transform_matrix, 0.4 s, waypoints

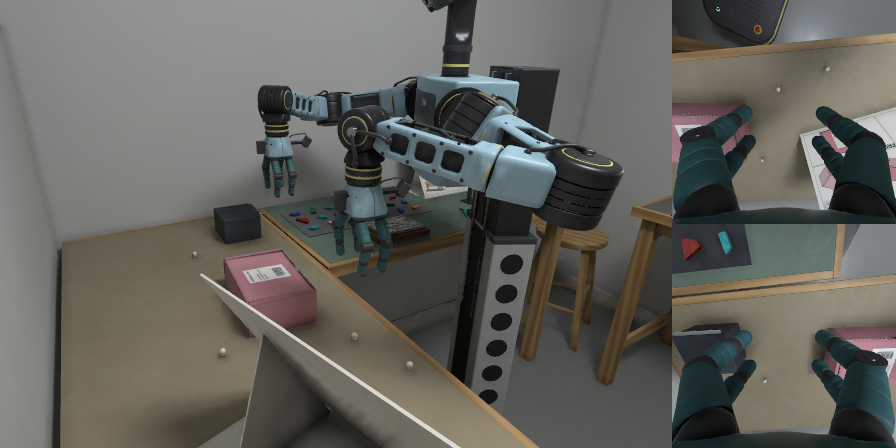R 469 -42 191, -1 0 -100, -39 92 1, 65, tips 19 -41 131, 19 40 131, -19 40 131, -19 -41 131. L 292 369 190, 0 0 -100, -39 92 0, 65, tips 19 41 131, 19 -41 131, -19 -41 131, -19 41 131. Base. Camera 361 1050 521, -4 -93 -37, -100 3 1
right matrix: -0.919 -0.394 -0.006 0.469 -0.394 0.919 0.004 -0.042 0.004 0.006 -1.000 0.191; gripper: 0.065; thumb: 0.019 -0.041 0.131; index: 0.019 0.040 0.131; middle: -0.019 0.040 0.131; ring: -0.019 -0.041 0.131
left matrix: -0.919 -0.395 0.001 0.292 -0.395 0.919 -0.003 0.369 0.001 -0.003 -1.000 0.190; gripper: 0.065; thumb: 0.019 0.041 0.131; index: 0.019 -0.041 0.131; middle: -0.019 -0.041 0.131; ring: -0.019 0.041 0.131
base: 0.000 0.000 0.000

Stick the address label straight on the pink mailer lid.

right matrix: -0.919 -0.394 -0.006 0.503 -0.394 0.919 0.005 -0.121 0.004 0.006 -1.000 0.191; index: 0.019 0.041 0.131
left matrix: -0.922 -0.388 -0.003 0.292 -0.388 0.922 -0.003 0.367 0.004 -0.002 -1.000 0.190; gripper: 0.066; thumb: 0.019 0.042 0.132; middle: -0.019 -0.040 0.131; ring: -0.019 0.040 0.131
